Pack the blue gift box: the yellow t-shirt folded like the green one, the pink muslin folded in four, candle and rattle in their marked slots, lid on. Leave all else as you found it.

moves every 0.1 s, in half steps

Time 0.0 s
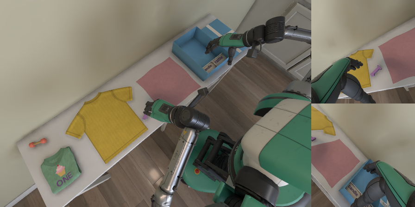C570 R574634359501600500418500557096t515488623i521606624m504606625r487607622l472604602e676610350 L506638292500600499582500443096t515512623i521394624m504394625r487393622l472396602e501616201

hold
B501503500
B505510500
B511520500
B517530500
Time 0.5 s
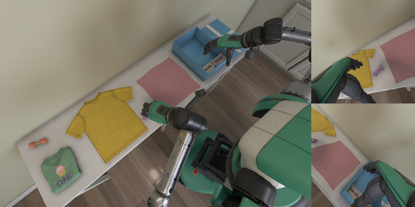C570 R570634357500600500418500557096t515488623i521606624m504606625r487607622l472604602e672610348 L502638290499600499582500443096t515512623i521394624m504394625r487393622l472396602e497616199

B522540500
B527548500
B530555500
B533559500
L498500499 B534562500
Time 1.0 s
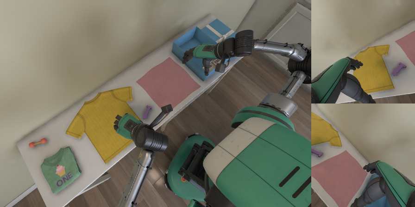C570 R542634344500600500418500557096t515488623i521606624m504606625r487607622l472604602e647610336 L474638277500600499582500443096t515512623i521394624m504394625r487393622l472396602e472616187

B535563500
R500500500 B534562501
B533560501
B530555500
B527550500
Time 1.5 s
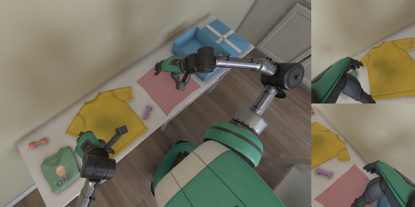C570 R511634328501600500418501557096t515488623i521606624m504606625r487607622l472604602e615610320 L443639261500600499582500443096t515512623i521394624m504394625r487393622l472396602e441616172

B523542500
B519533500
B513523500
B507513500
hold
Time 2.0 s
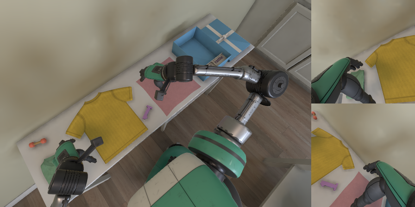C570 R497634322501600500418501557096t515488623i521606624m504606625r487607622l472604602e600610313 L429639255500600499582499443096t515512623i521394624m504394625r487393622l472396602e425616164

hold
hold
hold
hold
hold
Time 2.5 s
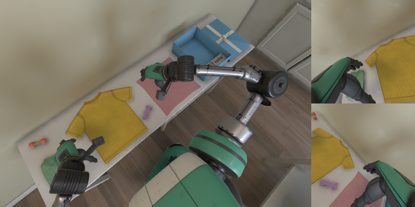C570 R498634322501600500418501557096t515488623i521606624m504606625r487607622l472604602e600610313 L430639255500600499582500443096t515512623i521394624m504394625r487393622l472396602e425616164

hold
hold
Rt500503501i500499500m500499500r500499500l500499501 L502506500500502500500t500497501i500501500m500501500r500502500l500501501
Rt500509502i500496501m500498500r500496500l500497502 L501514498t500491502i500504501m500503500r500505500l500503502
Rt500503501m500496500r500496500 L501524496500504500500t500497501m500504500r500504500
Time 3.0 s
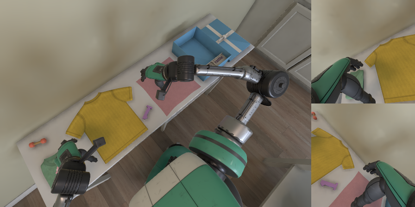C570 R498634322501600500418500557095t515494625i521603625m504605625r488604622l472602603e600610313 L430640255500600499581500442095t515506625i521397625m504396625r488397622l472398603e425616164

Rt500509502i500491502m500496500r500495500l500496502 L503528495500506500500t500491502i500509502m500504500r500505500l500504502
Rt500501500i500496500m500498500r500498500l500499500 L503532495500508500500t500499500i500504500m500502500r500502500l500501500
Rt500503500i500496500m500495500r500495500l500497501 L505532495500508500500t500497500i500504500m500505500r500505500l500502501
Rm500495500l500501500 L503532495500506500500m500505500l500499500
Rt500502499i500496500m500495500r500495500l500497502 L505530495500506500500t500498499i500504500m500505500r500505500l500503502
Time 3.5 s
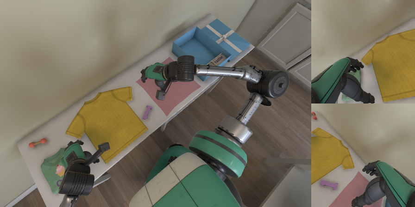C570 R498634322501600500418500557085t515497625i521596626m504598625r488597622l472600605e600610313 L431648254500600499578500437084t515503625i521404626m504403625r488403622l472400605e424621160

Rt500502499m500495500r500496500l501495502 L503530495502508500500t500498499m500505500r500504500l500502501
Rt500503500i500496500m500495500r500495500l501493503 L503530495502508500500t500497500i500504500m500505500r500505500l500504502
Rt500505500i500497500m500495500r500496500l500498501 L502532493500506500500t500495500i500503500m500505500r500504500l500504502
Rt500507501m500499500r500495500l500496502 L505532495500506500500t500492501i500503500m500501500r500505500l500507503
Rt500518500i500492500m500496500r500496500 L503530495500506500500t500499500i500501500m500502500r500502500l500502501
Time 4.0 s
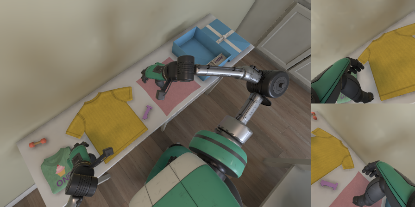C570 R498634322501600500418500557072t515505625i521590626m504592625r488590622l472592608e600610313 L432656252500600500574500432071t515495625i521410626m504408625r488410622l472408608e423625157

Rt500502500i500496500m500495500r500496500l500498501 L503530495500508500500t500497500i500504500m500505500r500505500l500504501e501510487
Rt500500499i500496500m500495500r500496500l500496501 L503532495500508500500i500504500r500505500l500505501e503506485
Rt500500499i500496500m500495500r500495500l500495501 L503532495500506500500t500495500i500504500m500505500r500505500l500506501e501510485
Rt500503500m500495500r500495500l500495500 L505530495500506500500i500504500m500505500r500504500l500505500
Rt500504500i500496500m500495500r500495500l500496500 L505532495500506500500t500495500i500504500m500505500r500505500l500505500
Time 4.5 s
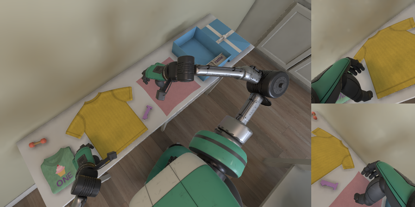C570 R498634322501600500418500557057t515511624i521582626m504584625r488583622l473585609e600610313 L433664251500600499569500428061t515491625i521415626m504416625r488417622l472416609e423628154

Rt500504500i500496500m500495500r500495500l500496500 L503530495502508500500t500497500i500505500m500505500r500505500l500504500
Rt500504500i500495500m500495500r500495500l500496500 L503532495500508500500t500495500i500505500m500505500r500505500l500505500
Rt500504500i500495500m500495500r500496500l500496500 L503530495500506500500i500505500m500505500r500504500
Rt500504500i500495500m500495500r500496500l500496500 L503530495500506500500t500496500i500505500m500505500r500504500l500504500
Rt500504500m500496500l500497500 L503524495500506500500t500496500i500505500m500504500
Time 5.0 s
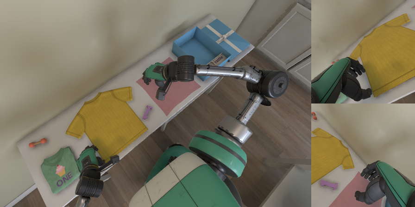C570 R498634322501600500418500557044t515517624i521575626m504576625r488576622l473579609e600610313 L433672250500600500565500424047t515485625i521423626m504424625r488424622l472422609e424632151

Rt500507499i500495499 L503518497t500496500
Rt500501500i500499500
Ri500501500 L500502500t500488498i500506499m500504499
Lt500497500i500502500m500501500
Lt500501500i500499500m500499500
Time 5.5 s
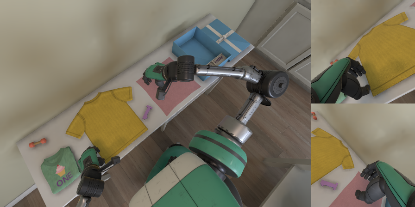C570 R498634322501600500418500557040t515519624i521574625m504574625r488575622l473577609e600610313 L434674250500600499564500423034t515477624i521428625m504427625r488425622l472423609e424633150

hold
hold
R499498504499502502500
R499498513495504505500
R499498523492506508500
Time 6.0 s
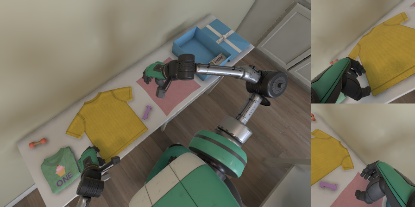C570 R497634324498600498419500558040t515519624i521574625m504574625r488575622l473577609e600611313 L433674250500600499564500423040t515481624i521426625m504425625r488425622l472423609e424633150

R498500533487508513500
R494504543483510516500
R491508547481510517500e498552519
R486514553478512518500e493556520
R478522555474512521500
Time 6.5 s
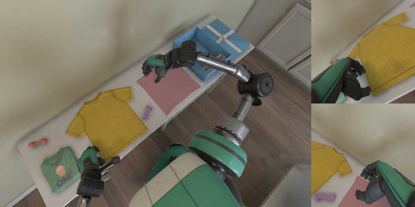C570 R494636334483597482425499566040t515519624i521574625m504574625r488575622l473577609e599623318 L434674250500600500564500423040t515481624i521426625m504425625r488425622l472423609e424633150

R468534555472512521500e468580530
R455542550470508520500e456584531
R440552541469506516500e442582531
R420556528470504513500e425580529
R402566511471500509500e412572526
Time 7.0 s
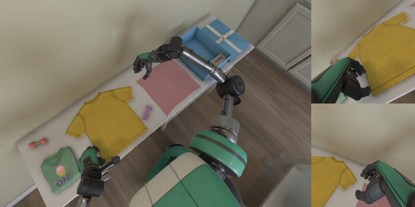C570 R479647344468585459428506569041t515519624i521574625m504574625r488575622l473577609e587644325 L434674250500600499564500423040t515481624i521426625m504425625r488425622l472423609e424633150

R385568491473496507500e398562521
R369568468476492502500e384550516
R357562446481488498500e375536510
R352556425488486495500e367522502
R351550404498484490500e364508492
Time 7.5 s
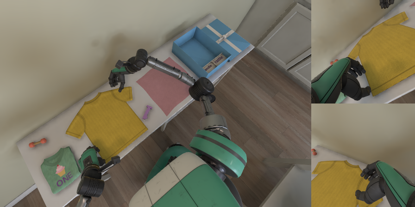C570 R445662331474577441422519559041t515519624i521574625m504574625r488575622l473577609e557656329 L433674250500600499564500423040t515481624i521426625m504425625r488425622l472423609e424633150

R356538389505482488500e361490480
R365532378511480487500e365478471
R377524376518480488500e373466461
R390520379526482489500e384458454
R404510385531484490500e395452447
